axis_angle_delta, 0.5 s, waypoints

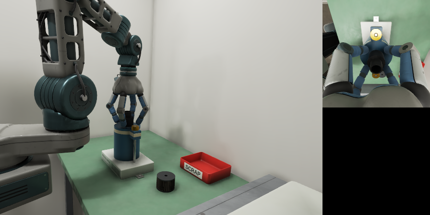R 449 -38 178, 0 0 -100, 50 -87 0, 62, tips 0 -40 157, 41 0 157, 0 41 157, -40 0 157. Base. Camera -60 -621 375, 75 63 -19, 65 -76 5

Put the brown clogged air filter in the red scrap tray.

position: 0.0 -0.1 4.0; gripper: 7.4; thumb: 0.0 -0.6 0.0; index: 0.6 0.0 0.0; middle: 0.0 0.6 0.0; ring: -0.6 0.0 0.0
base: 0.0 0.0 0.0
